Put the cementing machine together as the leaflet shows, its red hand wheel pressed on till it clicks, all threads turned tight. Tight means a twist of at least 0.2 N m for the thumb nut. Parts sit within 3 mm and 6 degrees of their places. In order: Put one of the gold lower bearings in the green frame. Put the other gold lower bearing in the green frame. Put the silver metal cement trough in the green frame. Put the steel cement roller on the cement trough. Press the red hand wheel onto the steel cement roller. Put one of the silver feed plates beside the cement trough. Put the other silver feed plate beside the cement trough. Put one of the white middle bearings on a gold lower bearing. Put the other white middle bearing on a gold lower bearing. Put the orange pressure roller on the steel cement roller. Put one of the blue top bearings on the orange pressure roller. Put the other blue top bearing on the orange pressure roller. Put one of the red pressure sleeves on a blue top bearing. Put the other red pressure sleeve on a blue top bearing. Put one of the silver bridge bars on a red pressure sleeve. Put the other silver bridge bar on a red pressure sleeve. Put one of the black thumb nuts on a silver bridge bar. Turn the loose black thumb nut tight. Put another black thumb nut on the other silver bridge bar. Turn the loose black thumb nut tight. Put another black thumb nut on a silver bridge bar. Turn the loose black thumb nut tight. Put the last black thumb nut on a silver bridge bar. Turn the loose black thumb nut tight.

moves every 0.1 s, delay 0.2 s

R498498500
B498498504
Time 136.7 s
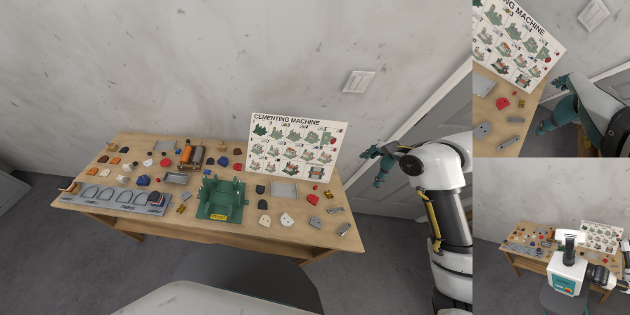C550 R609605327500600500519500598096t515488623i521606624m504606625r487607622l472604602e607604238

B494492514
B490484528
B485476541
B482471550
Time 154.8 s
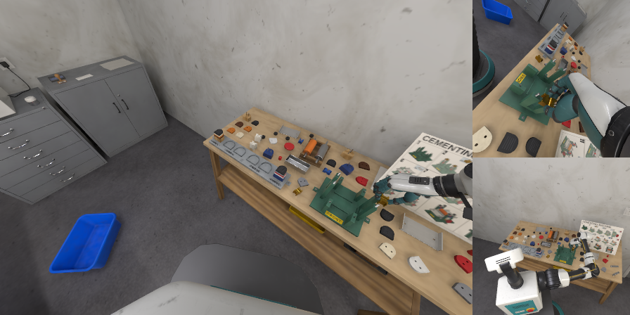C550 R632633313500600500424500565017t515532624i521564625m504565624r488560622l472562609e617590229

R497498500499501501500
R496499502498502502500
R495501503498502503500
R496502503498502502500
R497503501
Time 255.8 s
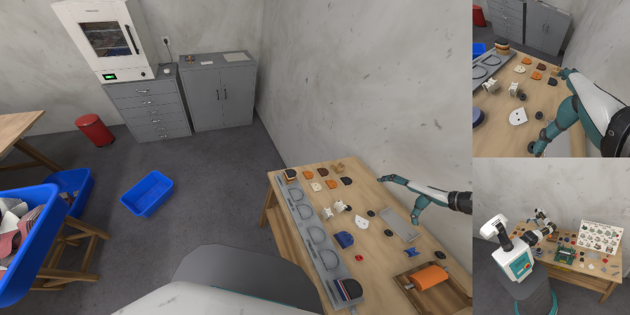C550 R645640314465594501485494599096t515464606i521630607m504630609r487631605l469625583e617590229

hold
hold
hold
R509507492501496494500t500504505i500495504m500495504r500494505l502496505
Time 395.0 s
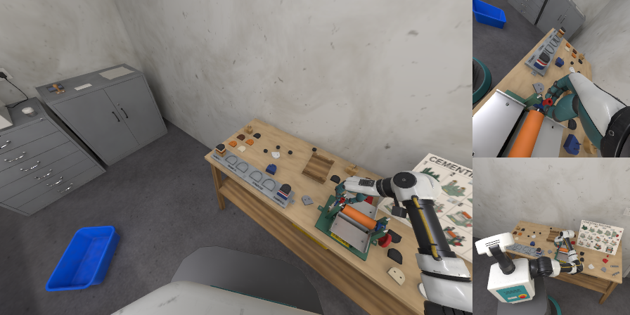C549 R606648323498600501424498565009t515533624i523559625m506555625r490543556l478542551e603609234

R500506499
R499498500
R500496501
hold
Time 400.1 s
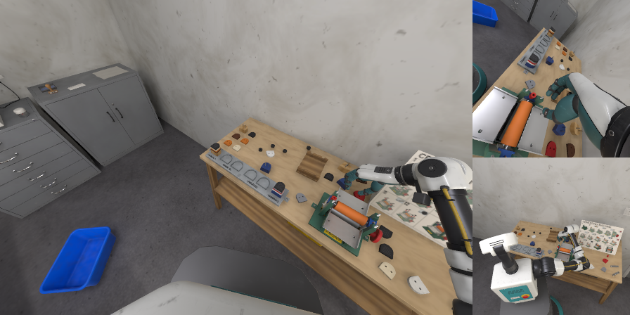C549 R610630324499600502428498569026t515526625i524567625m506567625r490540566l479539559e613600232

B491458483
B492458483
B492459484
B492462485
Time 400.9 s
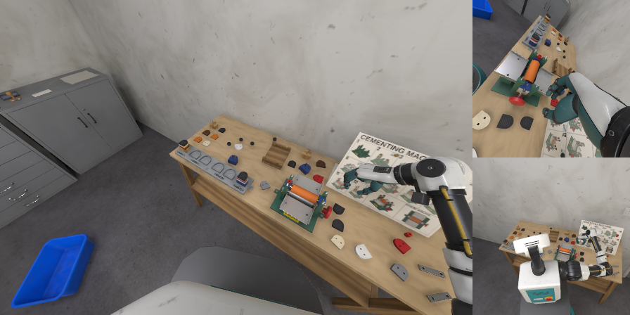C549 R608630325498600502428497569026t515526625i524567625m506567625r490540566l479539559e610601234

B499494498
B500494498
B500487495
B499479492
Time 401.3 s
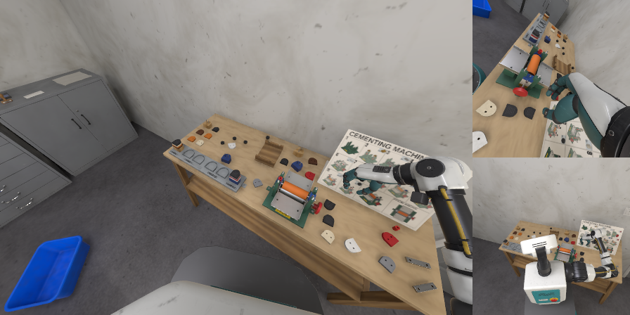C549 R608630325499600502428498569026t515526625i524567625m506567625r490540566l479539559e610601235

B498471489
B497464486
B496459484
B496456483
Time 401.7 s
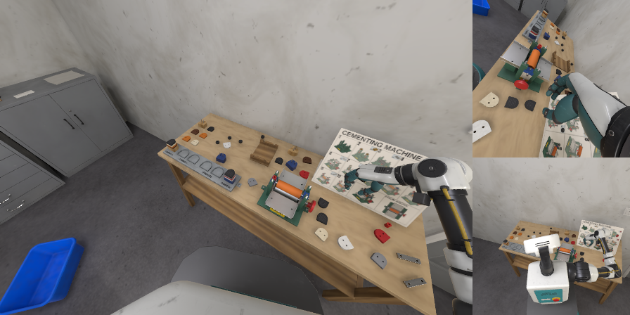C549 R610630324499600502428498569026t515526625i524567625m506567625r490540566l479539559e614601232

B497456483
B497457483
B497459484
B497463486
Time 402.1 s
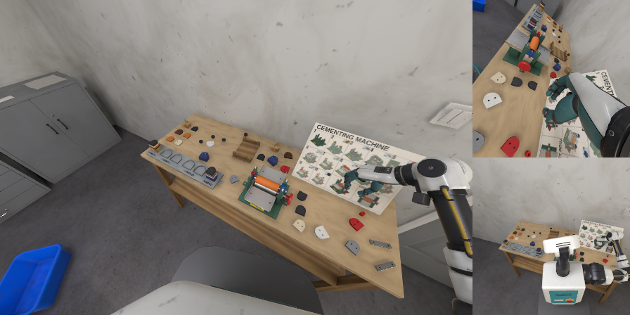C549 R609630324499600502428498569026t515526625i524567625m506567625r490540566l479539559e612601233

B497468488
B498474490
B499483493
B499492497
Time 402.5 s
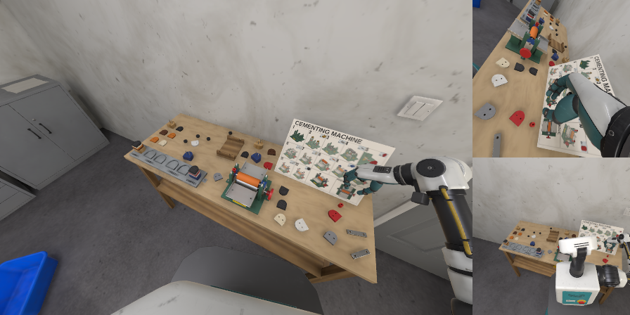C549 R608630324498600502428498569026t515526625i524567625m506567625r490540566l479539559e610601234

hold
hold
hold
hold
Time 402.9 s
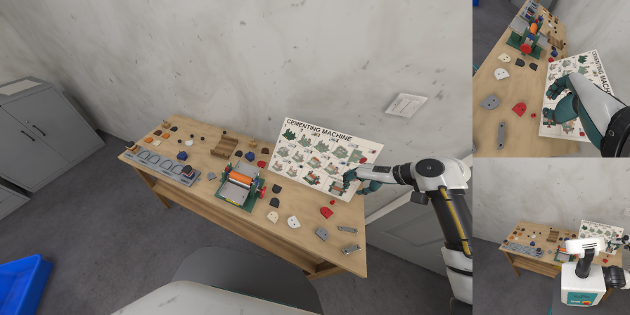C549 R608630325499600502428498569026t515526625i524567625m506567625r490540566l479539559e609601235

hold
hold
hold
hold
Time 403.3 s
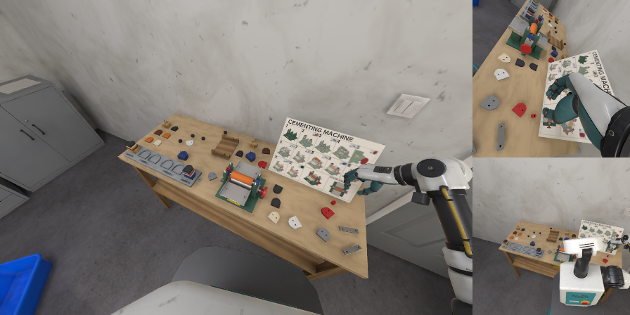C549 R609630324499600502428498569026t515526625i524567625m506567625r490540566l479539559e610601234

R504520506500504500500t500497500i500503500m500503500
R512542513499509499500
R516556517499511499500
R516554517499511499500
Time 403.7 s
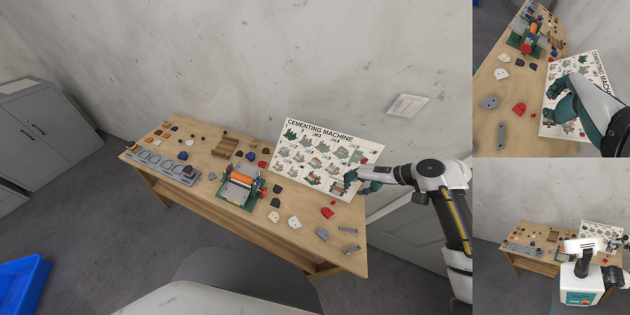C549 R611635326499600502430498571029t515525625i524569625m506569625r490540566l479539559e607605236

R513548515499510499500
R510540512499508499500
R508528509500506498500
R506520506500504499500
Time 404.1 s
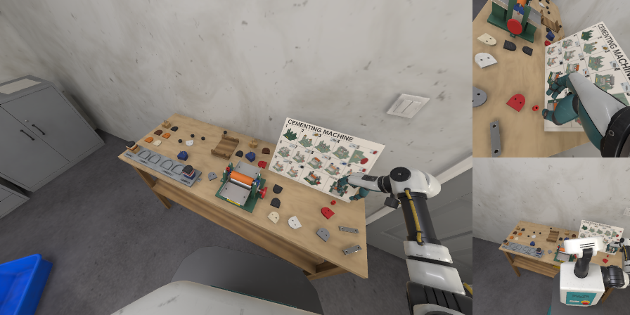C549 R616655332499600500440499580032t515523625i524570625m506570625r490540566l479539559e598612244

R503510503
R501504501500501499500
hold
hold
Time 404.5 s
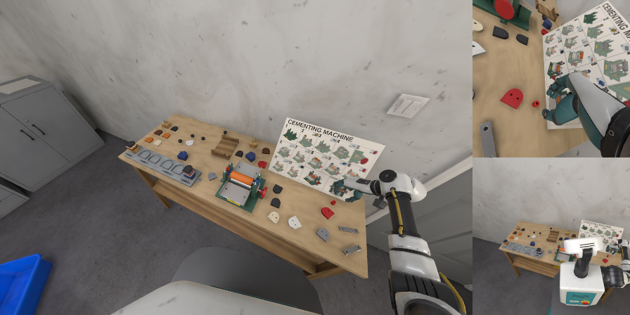C549 R619663334499600500444500583032t515523625i524570625m506570625r490540566l479539559e595613247

R498498499
hold
hold
hold
R494512499
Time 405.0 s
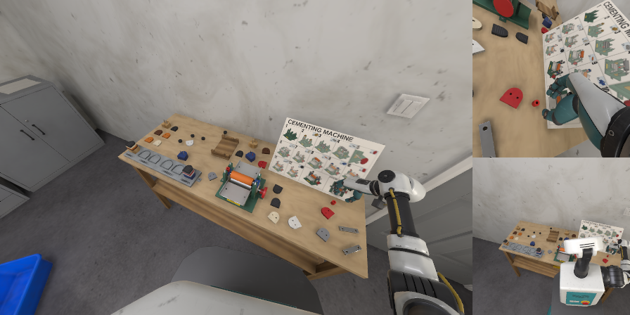C549 R619663334500600500444500583032t515523625i524570625m506570625r490540566l479539559e595614247

R490526499501501500500
R489532499
R495527499
R498519500
R499514499
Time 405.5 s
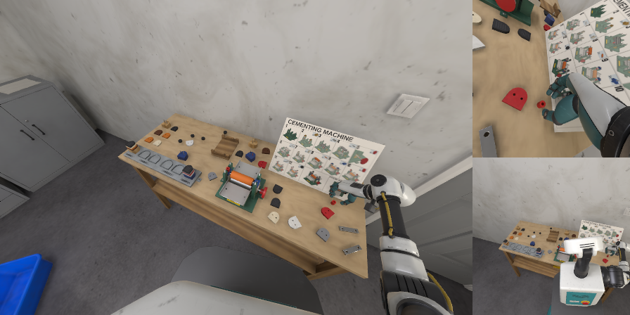C549 R616672334500600500445500584032t515523625i524570625m506570625r490540566l479539559e591617247

R499507500
hold
hold
hold
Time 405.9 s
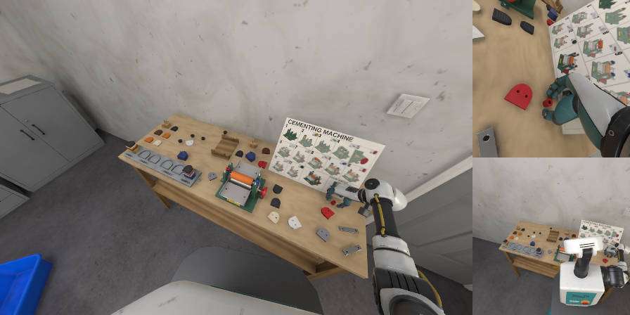C549 R616678334500600500445500584032t515523625i524570625m506570625r490540566l479539559e590617249

hold
Rt500506500i500496500m500495500
hold
Rt500506500i500496500
Rt500505500i500496500m500495500
Rt500504500i500496500
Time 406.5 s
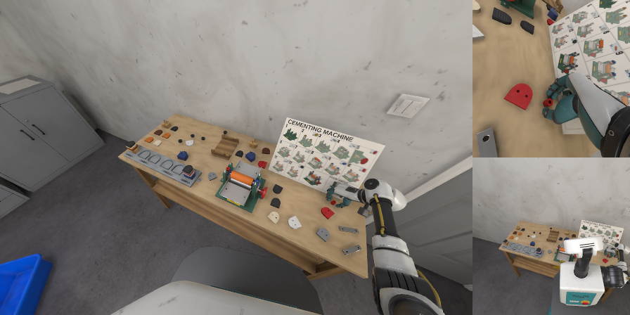C549 R616678334500600501445500584024t515528625i524567625m506566625r490540566l479539559e590617249

Rt500505500i500496500m500495500
Rt500505500i500496500m500495500
Rt500505500i500496500m500495500
Rt500500499i500496500m500498500
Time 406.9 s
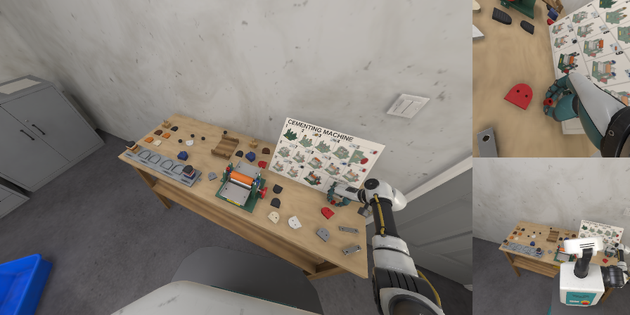C549 R616678334500600500445500584014t515533625i524563625m506561625r490540566l479539559e590617249

Rt500505498i500499499m500499499
Rt501511497i499497499m500497498r500500498l500500498
Rt502516495i499496498m500494497r500500497l501500497
Ri499494498
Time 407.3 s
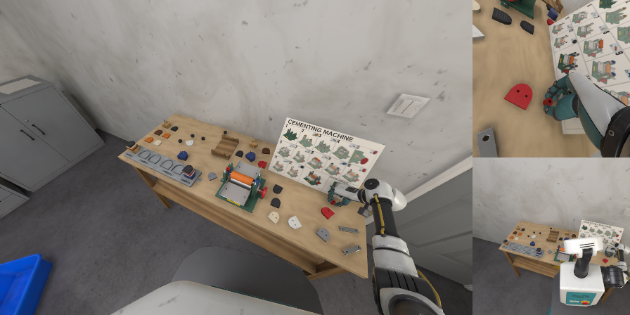C549 R616678334500600501445500584011t515534624i524561625m506559625r490540566l479539559e590617249

Ri499492498m500493497r500500497l501501497
Rt501512496r500500497
Rm499492497l500500498
Rr500500497l500500498
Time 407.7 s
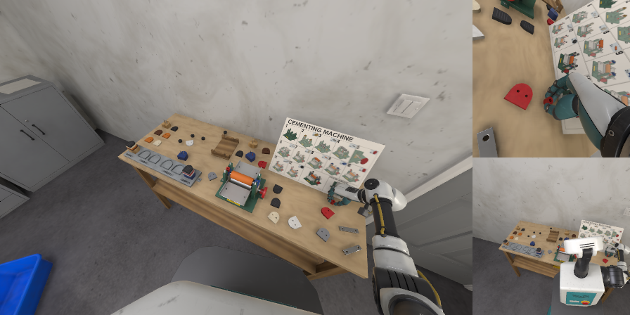C549 R616678334500600500445500584009t515537624i524561625m507560625r490540562l479540556e590617249

R499497499
R499490499m500494497r500501497l500501498
R498480500
R496469501
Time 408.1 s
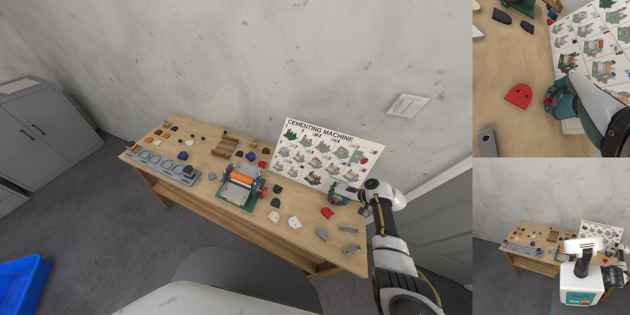C549 R616677334500600500445500584008t515537624i524561625m506558625r490540559l479540553e590617248

R491461504500499500500r499501498l500501499
R480462511500495500500
R467466519500492500500
R458471525500490501500
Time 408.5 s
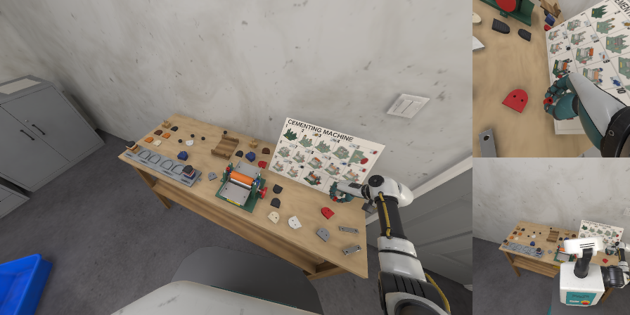C549 R614666335500600501444500583008t515537624i524561625m506559625r490542557l479541552e592616247

R455475527499489500500
R455476527499489500500
R455477526500490500500
R455476526500490500500
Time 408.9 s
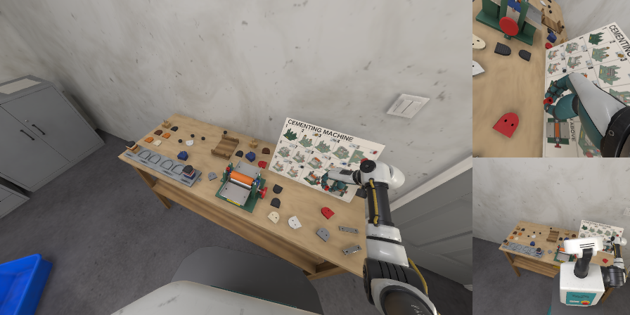C549 R599656345500600500434500575008t515537624i524561625m506559625r490542556l478541552e583617259

R455476526500489500500
R455476526500489500500
R454476526500489500500
R454477526500490500500
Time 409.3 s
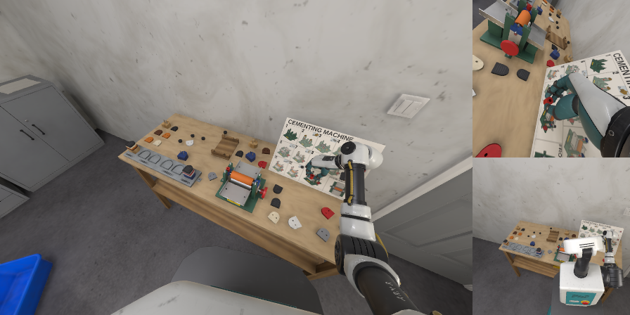C549 R583647355500600500424500565008t515537624i524561625m506559625r490542556l478541552e571615272

R458478525500490500500
R471484516
hold
hold
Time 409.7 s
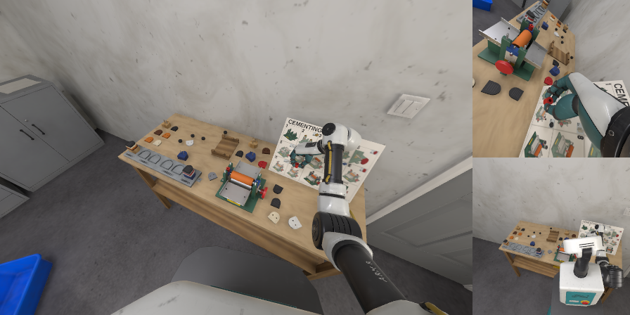C549 R566639365500600500416500554008t515537624i524561625m506559625r490542556l478541552e560609284

hold
hold
hold
Ri498492497r500501499l500500499 B499500500
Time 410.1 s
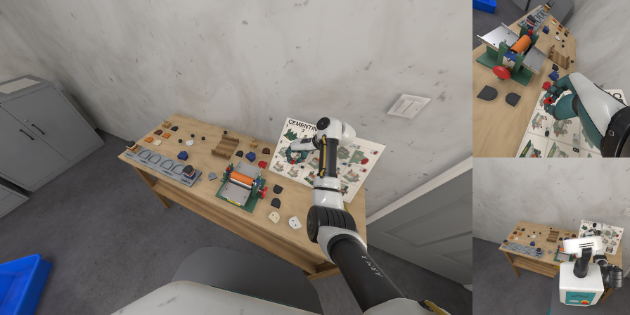C549 R565638365500600500415500553008t515537624i524561625m506559625r490542556l478541552e560609284

B494504500
B485512500
B474520499
B464527499
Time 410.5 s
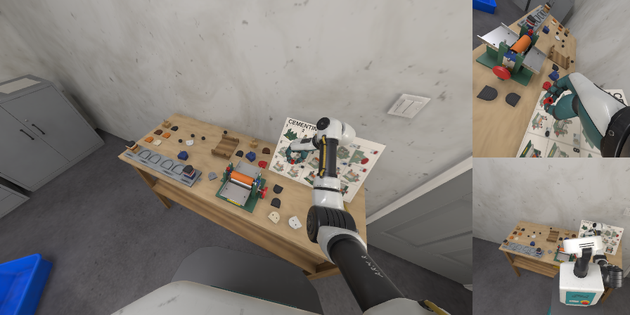C549 R564639365500600500416500554008t515536624i524561625m506559625r490543556l478542551e558609282

B459530499
R498497498 B457532500
B459531500
B464527499
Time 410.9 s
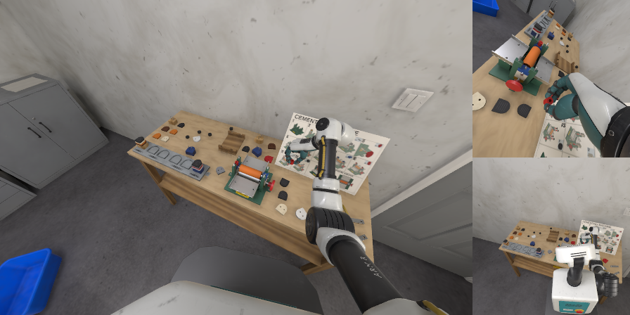C549 R564638365500600500415500553008t515536624i524561625m506559625r490543556l478541551e557610281

B471521499
B482514500
hold
hold
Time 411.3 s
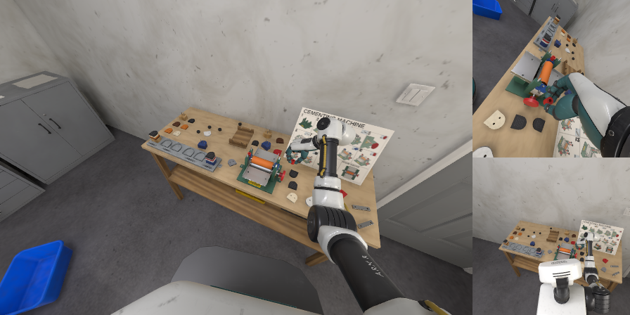C549 R566638366500600500416500554008t515536624i524561625m506559625r490543556l478541551e561609285

hold
hold
hold
hold
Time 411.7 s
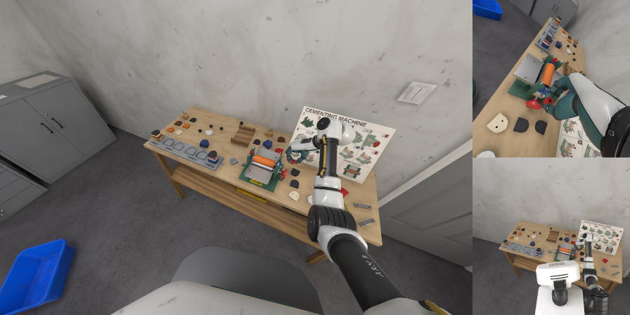C549 R565639365500600500416500554008t515536624i524561625m506559625r490543556l478541551e560609283

hold
hold
hold
hold
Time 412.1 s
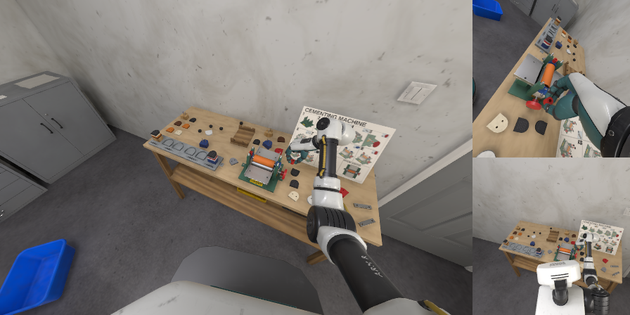C549 R565638366500600500416500553008t515536624i524561625m506559625r490543556l478541551e560609284

hold
R496497500
R483490507500496500500
R469485516500493500500
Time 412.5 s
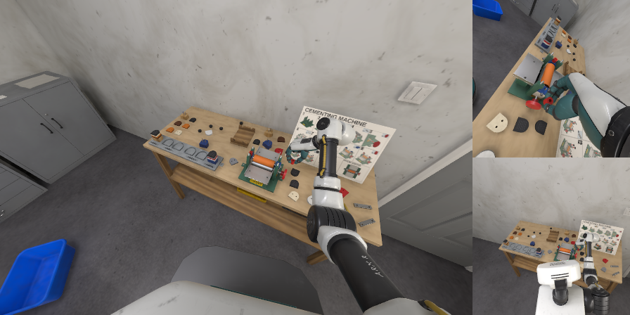C549 R565638366500600500416500554008t515536624i524561625m506559625r490543556l478541551e560609284

R464490520500492499500
R468502517500493499500
R481514509
R492520503
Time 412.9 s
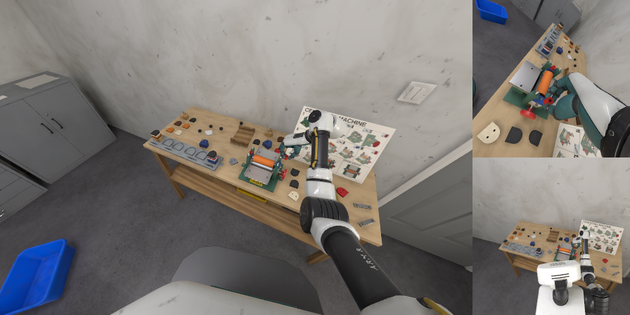C549 R555635371500600500412500547008t515536624i524561625m506559625r490543556l478541551e553603291

R499519499t500512496i498492497m500495498
R499515499
R499508499
hold
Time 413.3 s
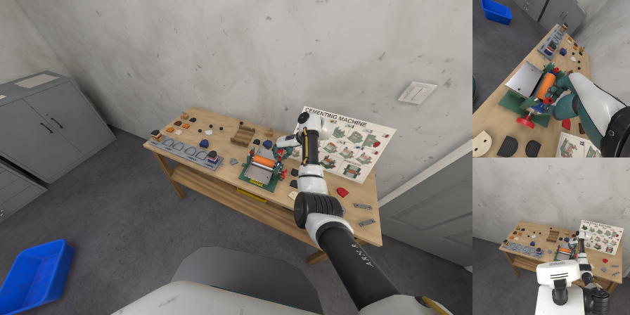C549 R552643373500600500410500544009t515536624i524560625m506559625r490543556l478541551e552603291

R498499499
hold
hold
hold
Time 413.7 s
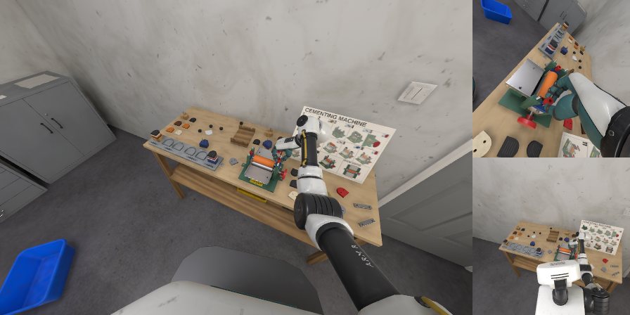C549 R552645373500600500410500544009t515536624i523560625m506559625r490543556l478541551e551603291

hold
R500499499501500501500
R502500499502500502500
R503502499502500502500
R502503500
R500504500
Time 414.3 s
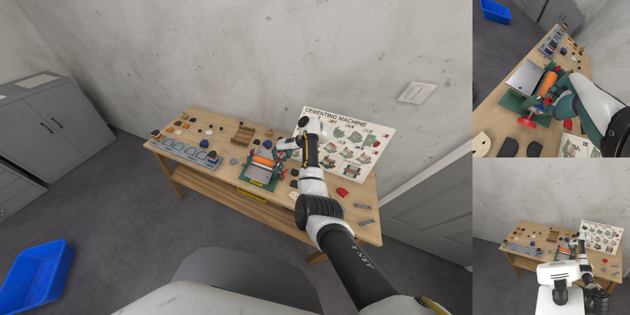C549 R553645373498600502410498544009t515536624i523560625m506559625r490543556l478541551e553604290

R499504500
R499504499
R499504499
R499505499
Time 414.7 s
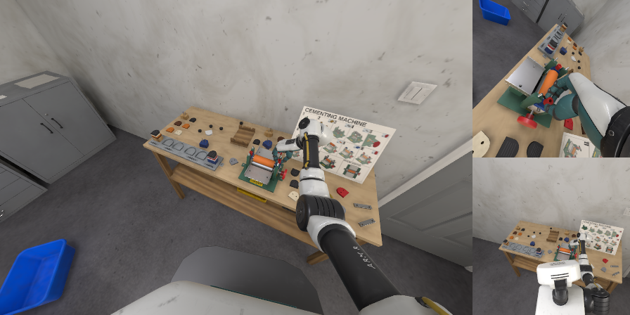C549 R553647373498600502410497544009t514536624i523560625m506559625r490543556l478541551e553604290

R499506499500500500500
R500506499
R500505500t502510497i499493498m500495498
Rt502509498i499494498m500496499
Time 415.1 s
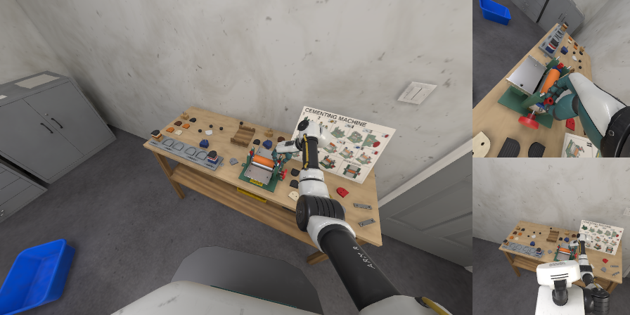C549 R553650373498600502410497544009t514536624i523560625m506559625r490543556l478541551e553604290

R499498499t502511497i499493498m500495498
hold
hold
hold
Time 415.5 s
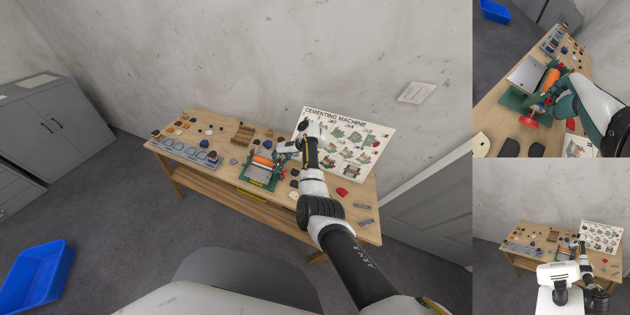C549 R553650374498600502410497544009t515536624i524560625m507559625r490543556l478541551e553604290

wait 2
Rt501507498i499495499m500496499
Rt500502500i500499500m500499500
Rt500498500i500502500m500502500
Rt500496500i500504500m500504500
Rt500492500i500507500m500507500r500500501l500500501
Rt500491500i500508500m500508500r500500503l500499503
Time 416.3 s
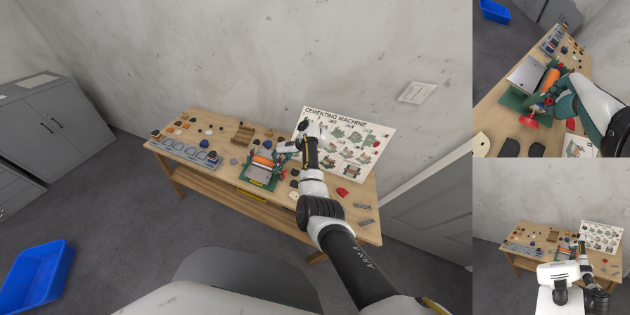C549 R553650373498600502410497544012t514534625i524562625m507561625r490543556l478541551e553604290

R499498499t500494500i500503500m500505500r500497505l501497504
Rm500501500r500498506l501499504
R499496499t501500500r500499503
R499490499r500500502l500500502
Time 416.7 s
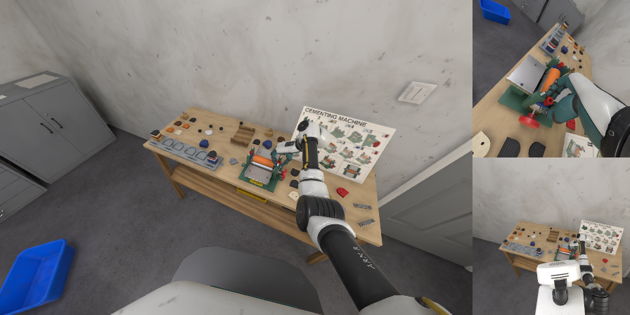C549 R553650373498600502410497544027t514526625i524568625m507568625r490541559l478539554e553604289

R499484500r500500502l500500502
R499478500
R499473499r500500502l501500502
R498467499r500500502
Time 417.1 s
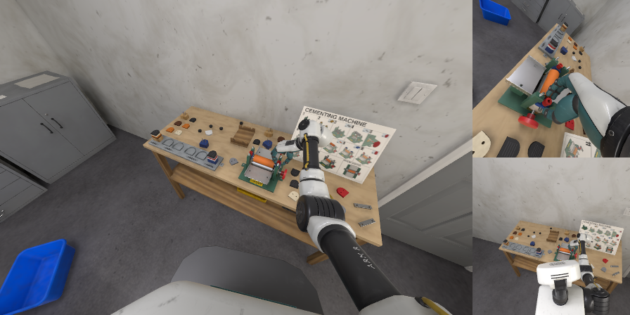C549 R553646373498600502410497544027t515526625i524568625m507567625r490540563l478540557e553604290

R498466499r500500502l500500502
R498477499r500500502
Rl500500501
hold
